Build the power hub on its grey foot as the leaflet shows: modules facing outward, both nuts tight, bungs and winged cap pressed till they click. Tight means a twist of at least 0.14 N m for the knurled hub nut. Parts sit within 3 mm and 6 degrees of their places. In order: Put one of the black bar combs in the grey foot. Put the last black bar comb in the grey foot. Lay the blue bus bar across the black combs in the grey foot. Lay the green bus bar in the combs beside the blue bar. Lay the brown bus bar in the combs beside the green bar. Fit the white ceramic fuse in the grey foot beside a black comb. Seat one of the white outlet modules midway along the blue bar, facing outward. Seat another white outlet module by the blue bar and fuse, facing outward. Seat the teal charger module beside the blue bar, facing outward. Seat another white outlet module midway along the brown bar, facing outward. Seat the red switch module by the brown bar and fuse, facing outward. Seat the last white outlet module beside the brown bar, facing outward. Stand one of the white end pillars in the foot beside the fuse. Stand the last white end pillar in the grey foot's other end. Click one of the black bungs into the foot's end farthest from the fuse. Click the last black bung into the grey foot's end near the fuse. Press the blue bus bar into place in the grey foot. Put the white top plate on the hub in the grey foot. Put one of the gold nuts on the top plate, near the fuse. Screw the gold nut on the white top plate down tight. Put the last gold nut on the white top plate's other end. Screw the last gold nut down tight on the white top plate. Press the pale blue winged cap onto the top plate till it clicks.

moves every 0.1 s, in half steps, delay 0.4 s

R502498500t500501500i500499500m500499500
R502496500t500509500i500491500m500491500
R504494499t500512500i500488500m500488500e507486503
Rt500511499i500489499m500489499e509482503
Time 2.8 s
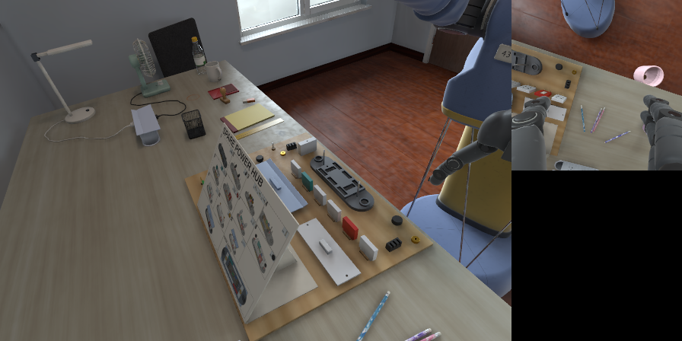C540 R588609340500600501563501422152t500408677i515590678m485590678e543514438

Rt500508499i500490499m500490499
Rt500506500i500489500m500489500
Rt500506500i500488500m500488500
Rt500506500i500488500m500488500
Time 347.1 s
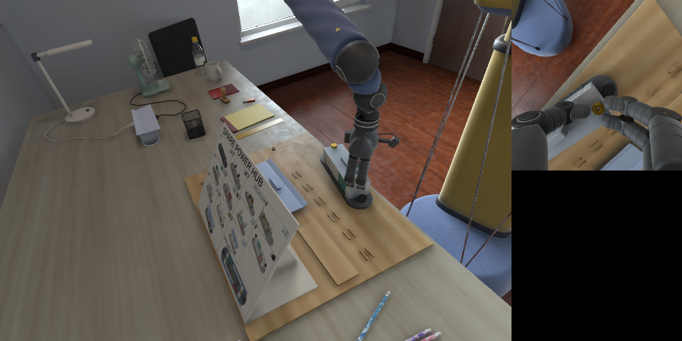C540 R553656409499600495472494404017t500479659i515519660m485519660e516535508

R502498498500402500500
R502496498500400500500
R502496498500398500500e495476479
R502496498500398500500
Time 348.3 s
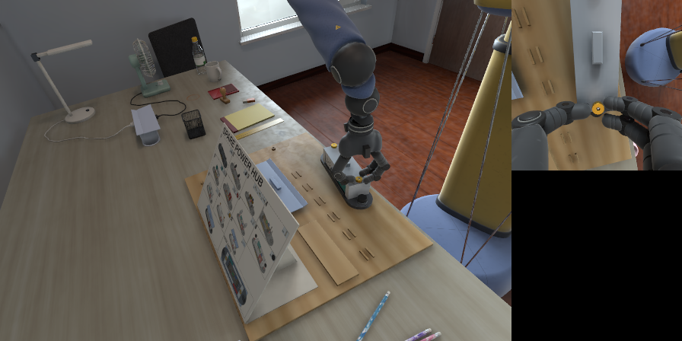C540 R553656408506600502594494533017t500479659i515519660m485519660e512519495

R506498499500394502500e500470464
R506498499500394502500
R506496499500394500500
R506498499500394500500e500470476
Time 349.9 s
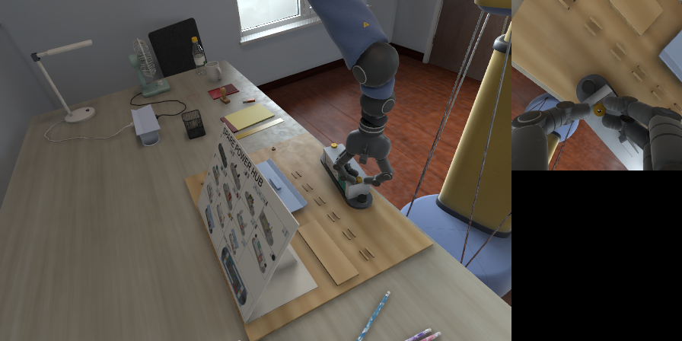C540 R554657409495600503411495546017t500479659i515519660m485519660e512499475

Rt500499499i500500499m500499499
Rt500500498i500499498m500497498
Rt500501498m500496498
Rm500497499
R502498500500514500500m500497499
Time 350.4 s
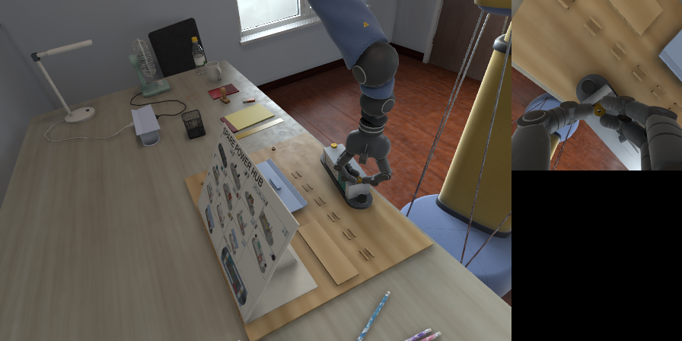C540 R553657408495600503411495546010t500484659i515515660m485516660e512499475

R502496498500552500500t500502499i500498499
R502496498500586500500
R502498498500602502500m500497499e497530521
R502498500500606502500t500503499m500496499
R502498500500608500500i500497499
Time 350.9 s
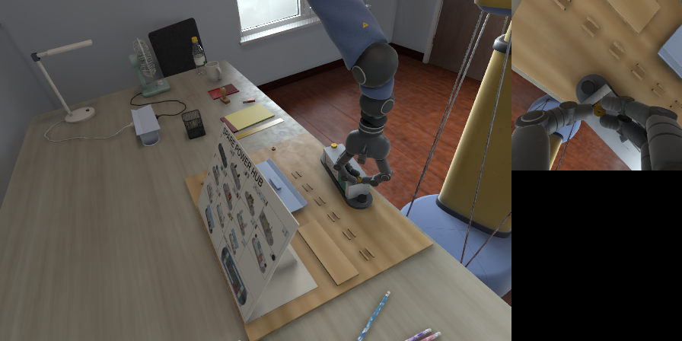C540 R553657408496600503420495559009t500484658i515515659m485515660e512501476

R502498500500606500500
R502498502500606500500t500504498m500496498e499530531
R502500502500606500500i500497499
R502498502500606500500
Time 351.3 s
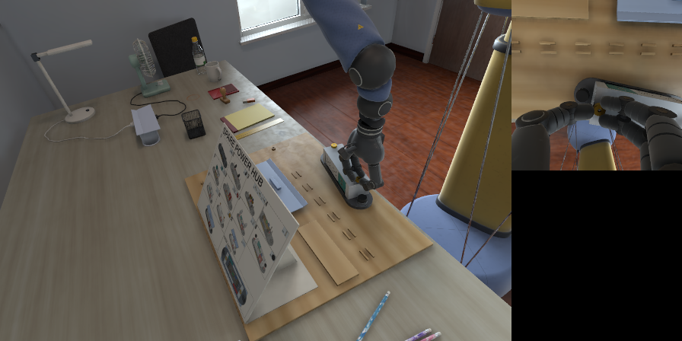C540 R553657408499600506482494598007t500485658i515514659m485514660e512508481

R504498501500608500500m500497499
R504500501500608500500e502530536
R504500501500606500500
R504498501500606500500
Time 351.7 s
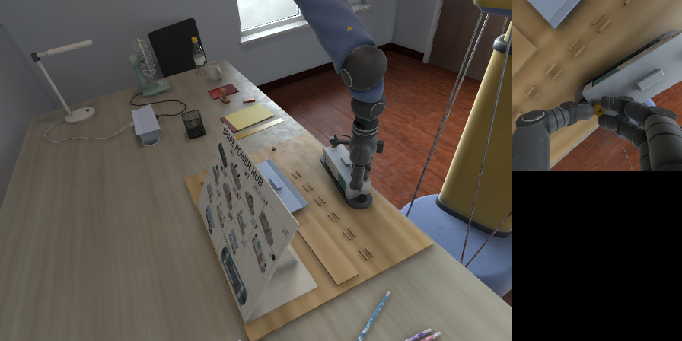C540 R552656408503600505555494583006t500485658i515514659m485513659e512514488

R504498501500606500500
R504500501500606500500e504528538
R506500501500604500500
R506498501500604500500
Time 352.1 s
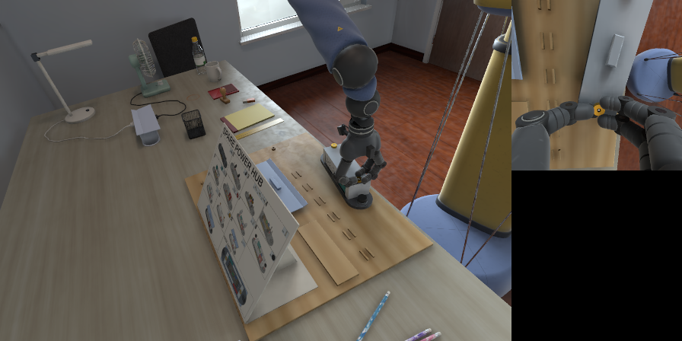C540 R552656409506600502598494521006t500484658i515513659m485512659e512520496

R506498501500602500500e507528529
R506498501500600500500
R506498499500600500500
R506498499500600500500e507522517
